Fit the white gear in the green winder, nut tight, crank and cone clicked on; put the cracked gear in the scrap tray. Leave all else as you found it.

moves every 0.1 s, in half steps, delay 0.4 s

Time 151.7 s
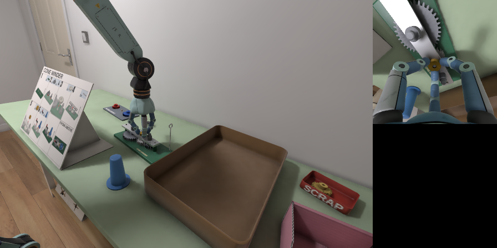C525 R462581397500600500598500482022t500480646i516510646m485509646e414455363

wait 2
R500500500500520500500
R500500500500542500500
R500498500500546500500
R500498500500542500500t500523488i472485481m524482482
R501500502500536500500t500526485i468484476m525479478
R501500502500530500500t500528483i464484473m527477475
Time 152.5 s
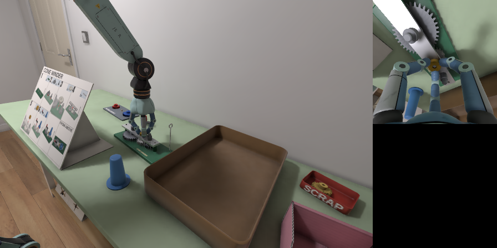C525 R462582397500600500596500472020t500481646i516509646m486510645e414456364

R501498502500524500500t500530481i463484471m528475473
R501498502500520500500
R501498502499518498500t500529482m527474474
R501498502499518498500
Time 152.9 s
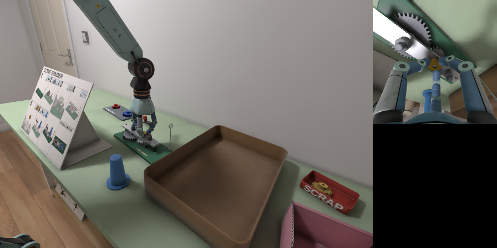C525 R462582397500600500585500447020t500481646i517507646m488512645e414456363

R501498502500518500500i462485471m526473474
R501498502500516500500
R501498502500514500500
R501498504500514500500i462486471m525472474
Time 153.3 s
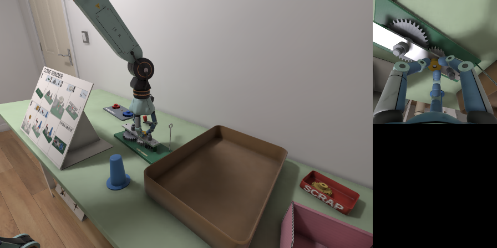C525 R462582397500600500574500433019t500482646i517507646m489512645e414455363

R501498502500516500500
R501498502500516500500t501529482m525471473
R501498502500516500500
R501498502500514500500t501529482i461487471m524470473
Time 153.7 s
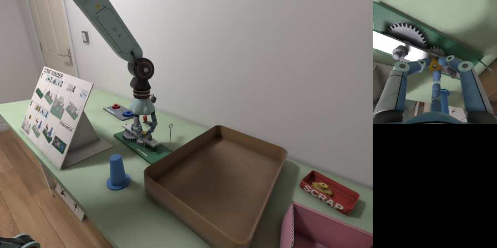C525 R462582397500600500566500425019t500482646i517507646m489512645e414456363

R501498504499514498500
R501498504499512498500
R501498502500510500500t501529482i461488471m524468473
R503498501502510499500
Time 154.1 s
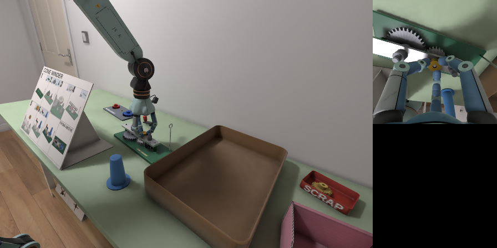C525 R462582397499600500558500419019t500482646i517507646m489512645e414456363

R503498501500508500500
Rt501529482m523467473
R501498504
Rt501529482i462487472m523467472
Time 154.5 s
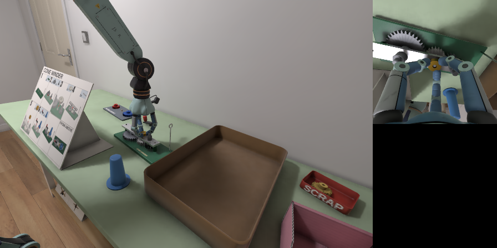C525 R462582397500600500552500415019t500481646i516508646m489512645e414456363

Rt501523487i472487481m521474479
Rt500508496i489496495m508492495
Rt500499500i501500500m499500500
Rt500497500i502502500m497501500
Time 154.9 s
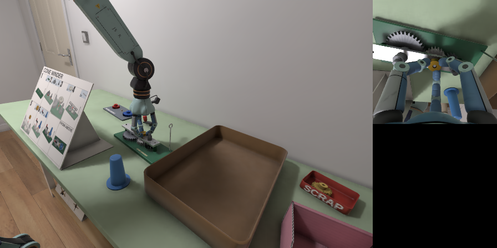C525 R462582397500600500551500414019t500481646i515509645m489511645e414456363

Rt500495500i504503500m495501500
Rt500493500i506504500m491501500
Rm490501501
Rt500498501m492500501
Rm496499501
Rm499499500
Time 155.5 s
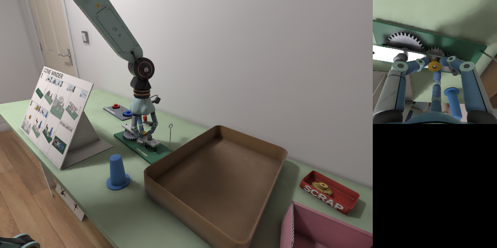C525 R462581397500600500550500413025t500479646i518510646m486514646e414456364

R500498500500498500500
R500496500500484500500m501500500
R500490500500474500500
R500472500500480500500t500499500
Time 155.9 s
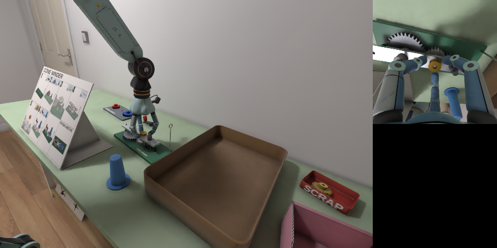C525 R462581397500600500550500413038t500473647i523513646m476514646e414456364

R499458503500486500500
R495458525503458503500
R491468549504422505500
R488484561504404507500
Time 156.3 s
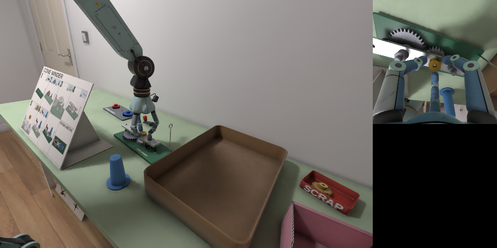C525 R462580397500600500560500420038t500474647i524513646m477514646e413455363

R487498563502398508500
R489506563502396508500
R488506565501396508500
R488508565499398509500
